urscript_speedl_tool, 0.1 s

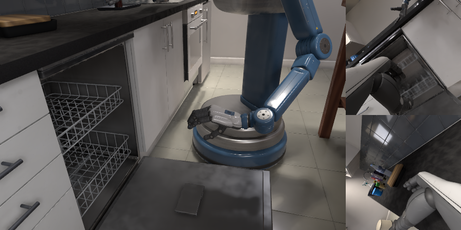R -246 -7 1291, 10 14 -99, -94 35 -4, 136, tips 21 -15 175, 30 148 177, 6 149 178, -18 150 173, -40 147 146. L 94 588 981, -68 71 20, 68 71 -20, 72, tips 21 -20 177, 30 -113 178, 6 -113 178, -18 -114 172, -39 -117 155. Camera 1049, -2 46 89, 100 5 0

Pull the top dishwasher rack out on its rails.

speedl(in_tool([0.000, 0.000, 0.000, 0.00, 0.00, 0.00]), a=5) # right
rq_move(0) # right
set_thumb([0.000, 0.000, 0.000]) # right
set_index([0.000, 0.000, 0.000]) # right
set_middle([0.000, 0.000, 0.000]) # right
set_ring([0.000, 0.000, 0.000]) # right
set_little([0.000, 0.000, 0.000]) # right
speedl(in_tool([0.001, -0.238, 0.063, 0.00, 0.00, 0.00]), a=5) # left
rq_move(120) # left
set_thumb([0.000, 0.000, 0.000]) # left
set_index([0.000, 0.000, 0.000]) # left
set_middle([0.000, 0.000, 0.000]) # left
set_ring([0.000, 0.000, 0.000]) # left
set_little([0.000, 0.000, 0.000]) # left
